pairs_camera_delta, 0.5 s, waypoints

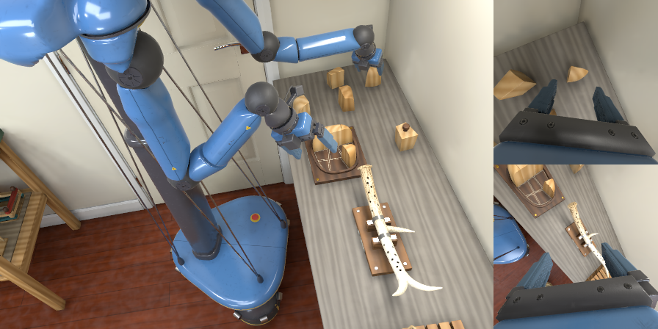R 172 -38 1028, 62 47 63, 75 -15 -64, 94. L 460 -356 1514, 38 25 89, 85 27 -44, 69. Base. Camera 1130, -17 -62 -77

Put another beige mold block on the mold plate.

R: position x=+1 y=+0 z=+0 rotation rx=+0.1 ry=-0.1 rz=+0.0 | L: position x=+36 y=+18 z=+70 rotation rx=+0.2 ry=-0.6 rz=-0.3 grip=-7 | base forward=+0 left=+0 turn_left=+0.0
